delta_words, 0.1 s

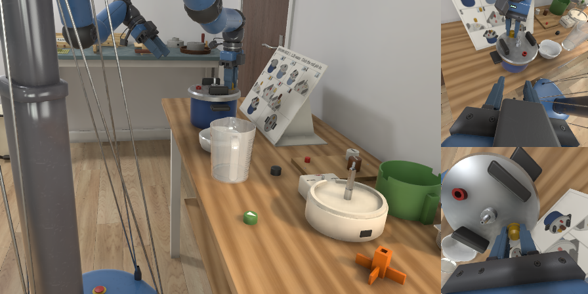R 53 340 1452, 0 100 0, 48 0 88, 24. L -202 251 1521, 69 67 -28, -38 1 -93, 42. Base. Camera 488, 2 37 93, 100 -5 0

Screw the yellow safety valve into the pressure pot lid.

R right 0 cw 23 close 24 B500500500
